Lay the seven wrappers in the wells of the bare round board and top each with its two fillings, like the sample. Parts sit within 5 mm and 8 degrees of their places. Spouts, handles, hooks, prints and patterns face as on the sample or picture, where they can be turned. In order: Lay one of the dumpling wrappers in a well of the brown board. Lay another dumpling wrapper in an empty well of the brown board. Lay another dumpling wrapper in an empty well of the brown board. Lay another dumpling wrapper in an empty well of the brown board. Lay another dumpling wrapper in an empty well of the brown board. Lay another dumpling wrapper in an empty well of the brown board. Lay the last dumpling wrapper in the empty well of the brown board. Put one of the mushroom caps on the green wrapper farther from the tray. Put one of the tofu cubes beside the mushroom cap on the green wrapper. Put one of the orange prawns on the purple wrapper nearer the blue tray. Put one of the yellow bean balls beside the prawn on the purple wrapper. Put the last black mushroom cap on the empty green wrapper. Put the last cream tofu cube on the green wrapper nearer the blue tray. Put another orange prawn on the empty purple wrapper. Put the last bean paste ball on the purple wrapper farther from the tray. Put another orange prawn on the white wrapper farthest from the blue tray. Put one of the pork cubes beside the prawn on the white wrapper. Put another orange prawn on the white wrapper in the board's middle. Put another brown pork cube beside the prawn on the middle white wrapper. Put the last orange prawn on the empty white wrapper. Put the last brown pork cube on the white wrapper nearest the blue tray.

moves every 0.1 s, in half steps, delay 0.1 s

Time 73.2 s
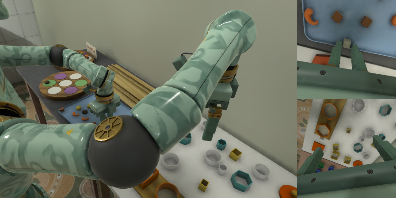C535 R541585350500600500513500599110e496552297 L466650411500600500569500572021e412599458

L498510499
L498506499
hold
L500500500
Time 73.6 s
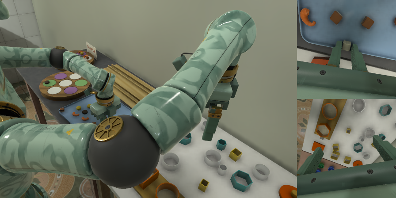C535 R541585350500600500513500599110e496552297 L466653410500600500569500572021e412600458

L499498502500500500497
hold
L500500500500500500497
hold
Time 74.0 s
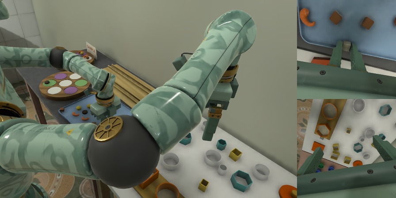C535 R541585350500600500513500599110e496552297 L466653411500600500569500572016e411600458

L498500499
hold
hold
L500482500
L497462500
